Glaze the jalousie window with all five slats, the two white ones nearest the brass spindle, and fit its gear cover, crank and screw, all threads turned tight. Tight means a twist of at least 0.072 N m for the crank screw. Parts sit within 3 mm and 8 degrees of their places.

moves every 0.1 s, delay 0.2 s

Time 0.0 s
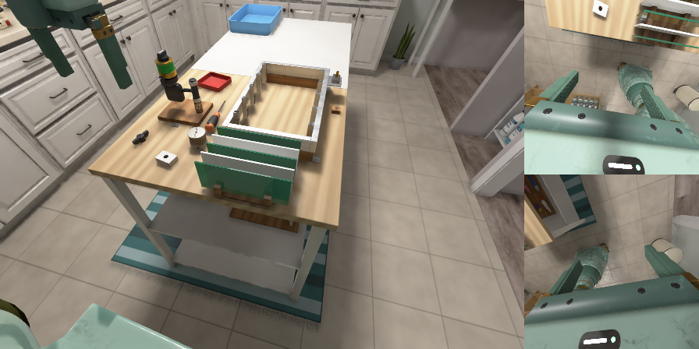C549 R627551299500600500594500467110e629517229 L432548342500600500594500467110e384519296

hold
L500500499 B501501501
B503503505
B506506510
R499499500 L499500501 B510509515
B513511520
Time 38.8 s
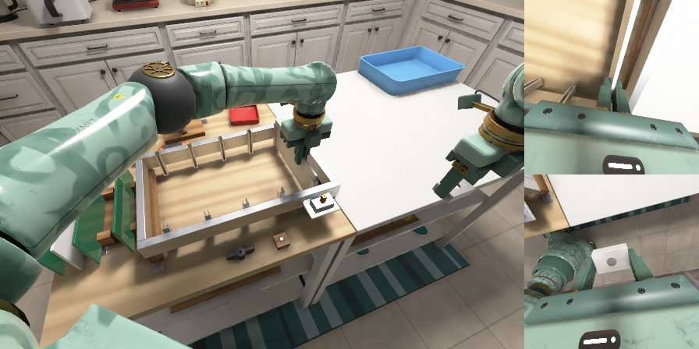C548 R592593322501600501594499535055e617534258 L524614362498600502594501535006e462546328

L500504502500500500522
hold
hold
hold
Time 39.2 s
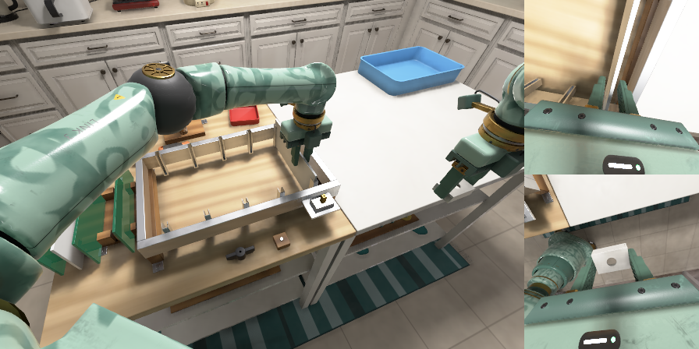C548 R592593322501600501594499535055e617534258 L524614362498600502594501535028e462547328

L500495501
L500485502
L500473502
L499463501
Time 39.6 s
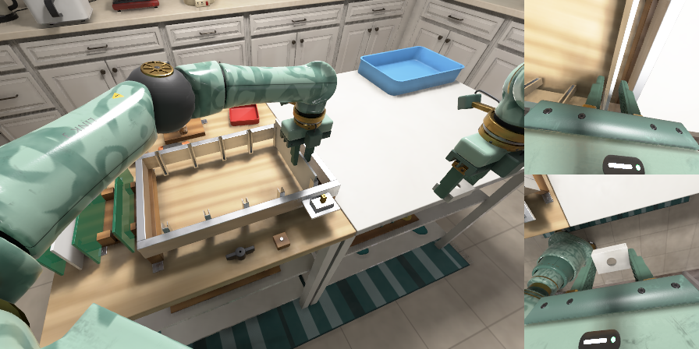C548 R592593322501600501594499535055e617534258 L524611362498600502594501535028e461545328

L495465500
L488475498
L476487494
L464499490
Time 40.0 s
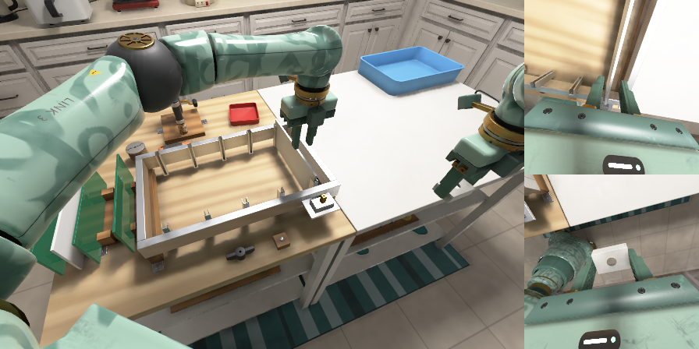C548 R592593322500600501594499535055e617534258 L520595361498600502594501535028e456536329

L454505487e456487503
L451506486e455488500
L449507485e456490497
L448507484
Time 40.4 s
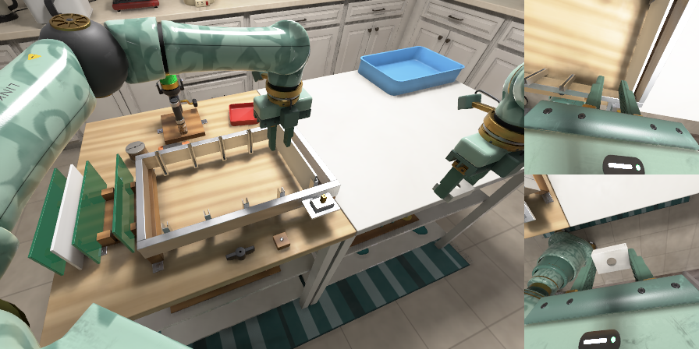C548 R592593322500600501594499535055e617534258 L504596355499600503594500535028e435533331

L449507485
L449507485498500500500
L449507485
L449507485
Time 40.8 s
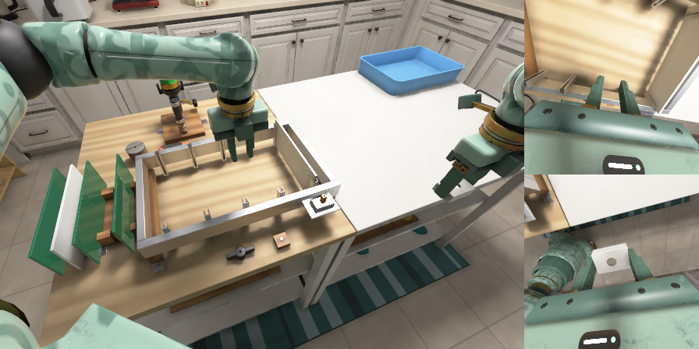C548 R592593322500600501594499535055e617534258 L479598346499600502594500534028e412533326

L449507485
L449507485
L449507485
L449507485
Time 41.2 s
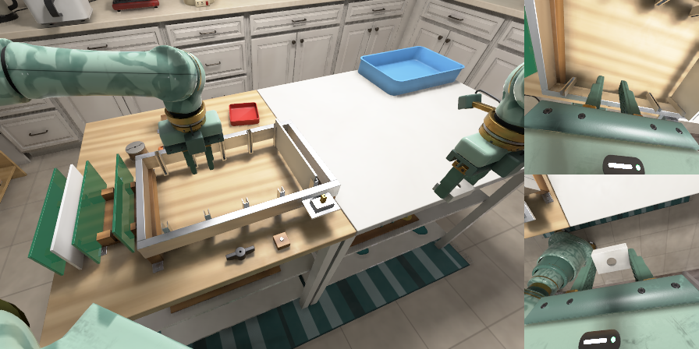C548 R592593322500600501594499535055e617534258 L457600339499600502594500535028e391535315

L448508485
L449508486
L449507486
L448507485
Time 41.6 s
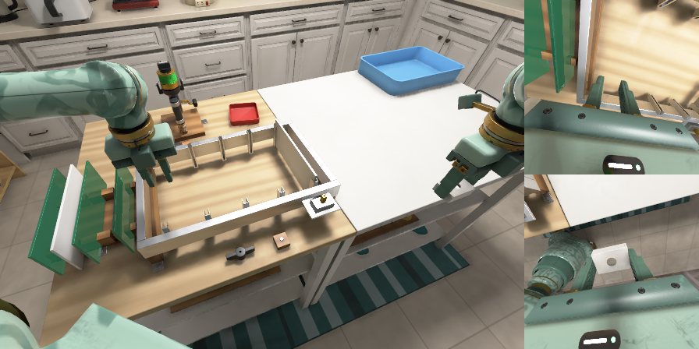C548 R592593322500600501594499535055e617534258 L438601332499600502594500535028e374538297

L449507485499500500500
L449507485
L449507486
L449508486e489509450
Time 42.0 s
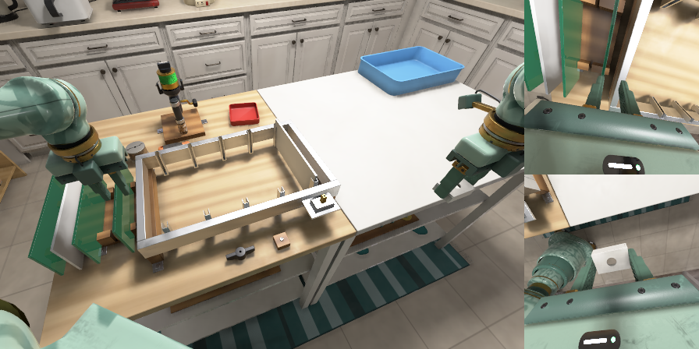C548 R592593322500600501594499535055e617534258 L413603324500600501594500534028e364542275

L453507486e494511454
L459507489499500500500e497509461
L470512493e499506472
L483520497e499503483
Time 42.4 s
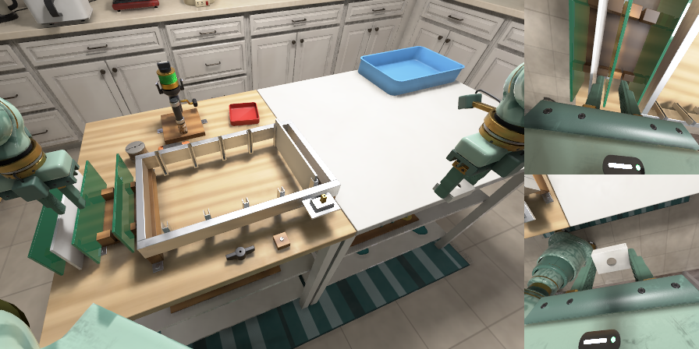C548 R592593322501600501594499535055e617534258 L394606318500600501594500534028e361546257

L493524500e500503491
Re510501485 L497524502e500503493
L499518502e501504494
L499509502e500499493
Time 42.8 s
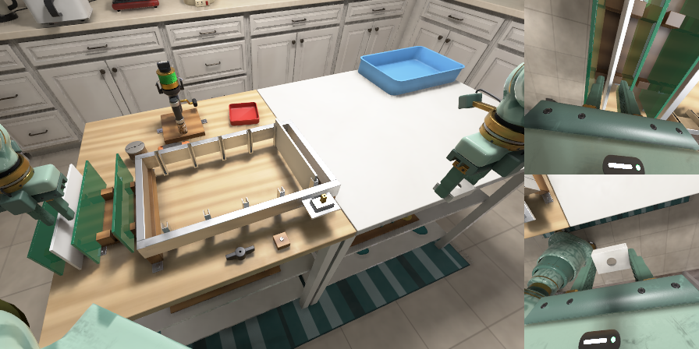C548 R592592322500600501594499535055e617534258 L391613316500600500594500534028e361548254

Le500499492
hold
hold
hold
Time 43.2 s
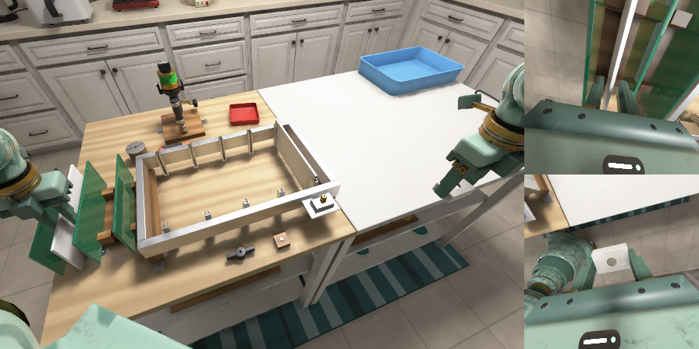C548 R592593322501600501594499535055e617534258 L391615317499600500594500534028e361549255

hold
L499503501
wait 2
L499503502
hold
L499503502499500500473
hold
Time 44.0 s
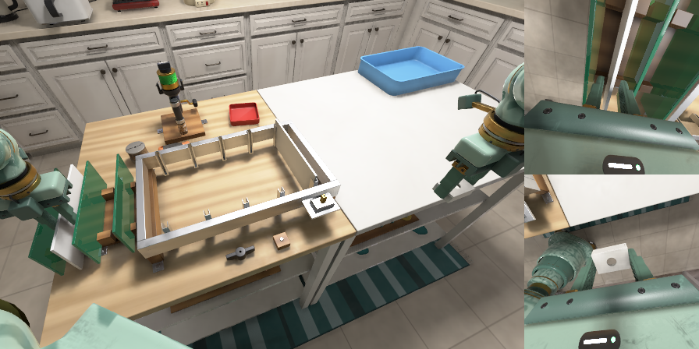C548 R592593322501600501594499535055e617534258 L391615316499600500594500534028e361549255

L499503502500500500500
hold
L499501502
L500492502
L500479502
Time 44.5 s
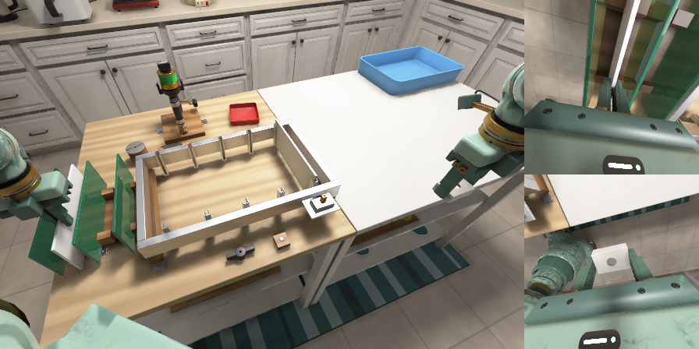C548 R592593322501600501594499535055e617534258 L391615316499600500594501534005e361548255

Re510500485 L500464502e499494488
Re510499485 L500453502e499492489
L501449503e499487493
L505452504e499484499
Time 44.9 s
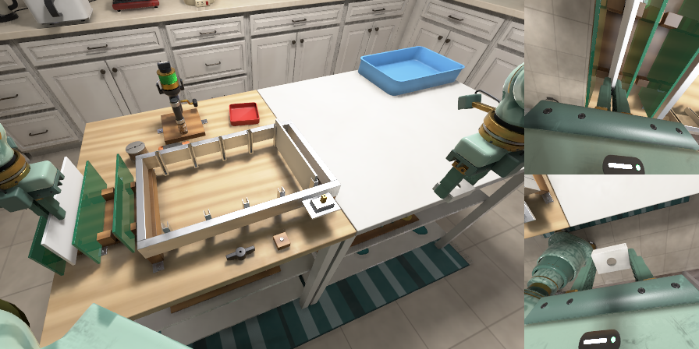C548 R592593322501600501594499535055e617534258 L391600316499600500594501535005e361546254

L516463508e500485511
L528475512e501488521
L539488517e503491532
L547498519
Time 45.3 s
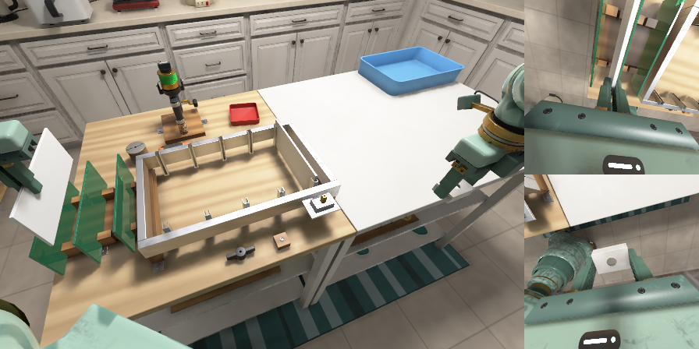C548 R592593322501600501594499535055e617534258 L396584318499600500594501535005e361540260

L551504519
L551505520
L550505520
L551505520
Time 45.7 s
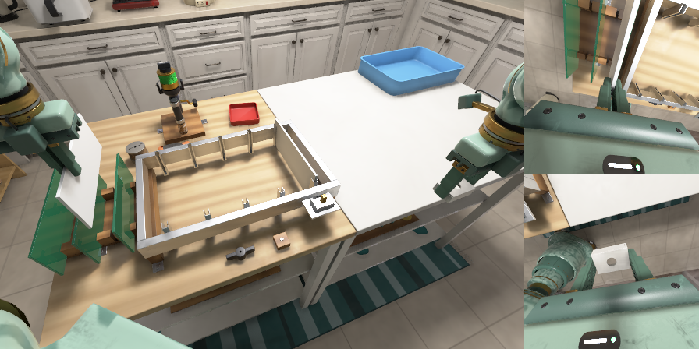C548 R592593322501600501594499535055e617534258 L419583326498600500594502535005e366538280

L551505519
L551505519
L550505520e540496548
L551505520e543494545
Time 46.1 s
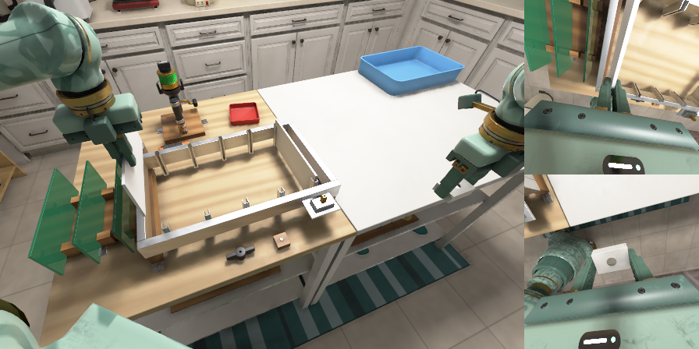C548 R592593322501600501594499535055e617534258 L439584333499600500594501534005e377540301

L550504520
L550504520
L551504520
L551504520
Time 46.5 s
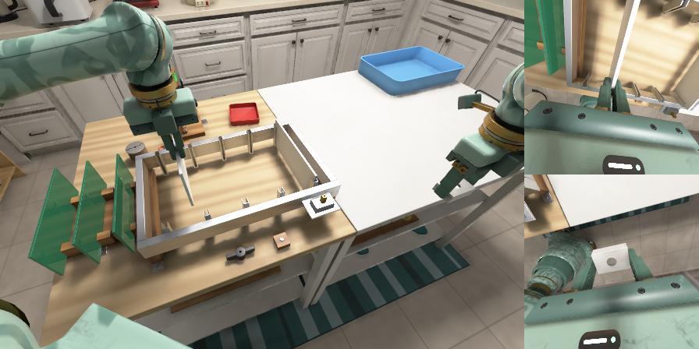C548 R592593322501600501594499535055e617534258 L461586341499600499594501534005e395540318

L551504520
L550504520
L549504520
L545504519
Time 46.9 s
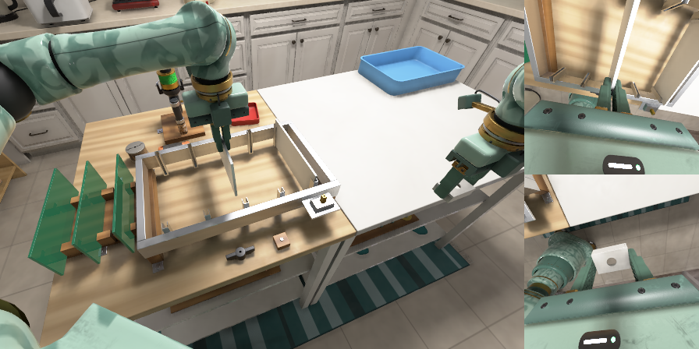C548 R592593322501600501594499535055e617534258 L483588348499600499594501534005e416540328

L535503515502500500500
L523502511
L511501507
hold
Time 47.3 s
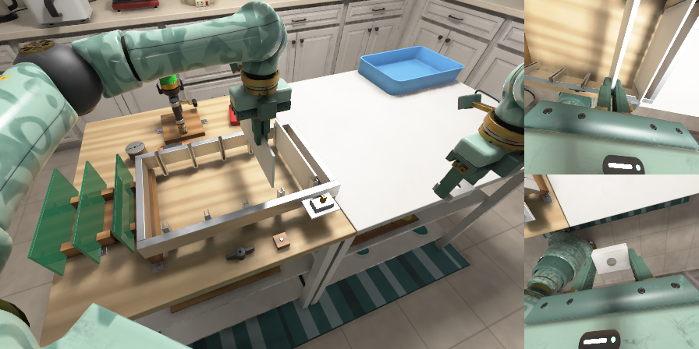C548 R592593322501600501594499535055e616534258 L501589354499600500594501534005e433541331

hold
L501505499
L503509497500500500500
L502512498
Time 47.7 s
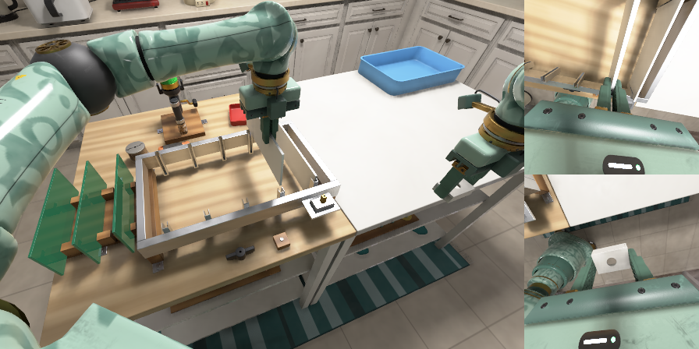C548 R592593322501600501594499535055e617534258 L503589355499600501594501535005e433541331

L500513501
L499517502e508508500
L499521502e508511500
L500528502e509512500
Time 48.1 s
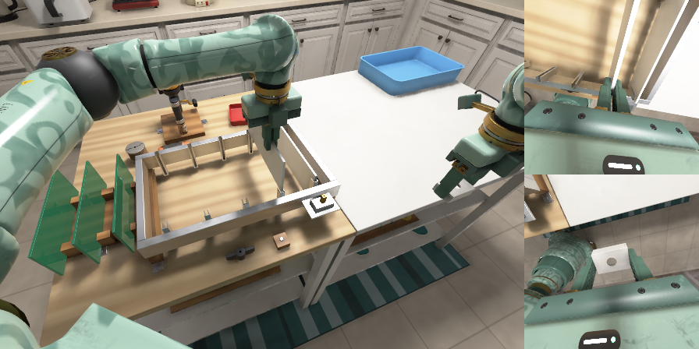C548 R592593322501600501594499535055e617534258 L504595354499600500594501534005e434545331

L500532502
L500529502
L500522502
L499517501
